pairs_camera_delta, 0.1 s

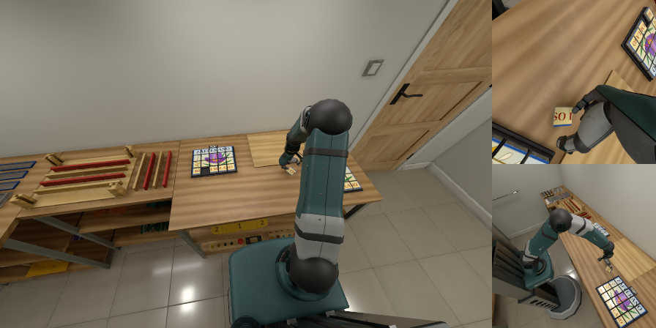R 259 12 941, 62 38 69, -79 33 52, 34, tips 15 13 124, 15 80 125, 6 43 74. Base. Head -8 51. Camera 796, 0 -63 -78

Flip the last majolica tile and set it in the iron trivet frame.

position x=+1 y=+1 z=+3 rotation rx=-18.5 ry=-12.3 rz=-11.3 grip=+1 thumb thumb_x=+0 thumb_y=+0 thumb_z=+0 index index_x=+0 index_y=+0 index_z=+0 middle middle_x=+0 middle_y=+0 middle_z=+0 | base forward=+0 left=+0 turn_left=+0.0 | head pan=+0.0 tilt=-0.1
